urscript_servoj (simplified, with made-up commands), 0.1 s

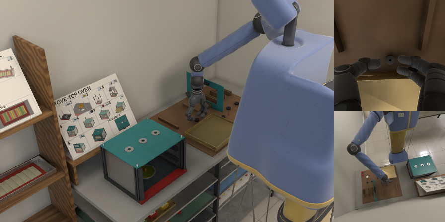R joints 85 43 -122 85 -54 -1 -132, 773 -388 36, 0 0 -100, -9 -100 0, 39, tips 0 -31 158, 15 30 160, -15 30 160. Torso joints 906. Base. Camera -581 1253 1440, 59 -60 -54, -72 -69 -2
servoj([1.4781, 0.7520, -2.1370, 1.4911, -0.9412, -0.0252, -2.2958])
rq_move(190)
set_thumb([0.000, -0.031, 0.158])
set_index([0.015, 0.030, 0.160])
set_middle([-0.015, 0.030, 0.160])
set_torso([0.906])
set_base([0.000, 0.000, 0.0000])

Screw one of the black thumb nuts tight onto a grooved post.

servoj([1.4414, 0.7412, -2.1257, 1.4640, -0.9256, -0.0433, -2.3042])
rq_move(191)
set_thumb([0.000, -0.032, 0.159])
set_index([0.015, 0.030, 0.161])
set_torso([0.910])
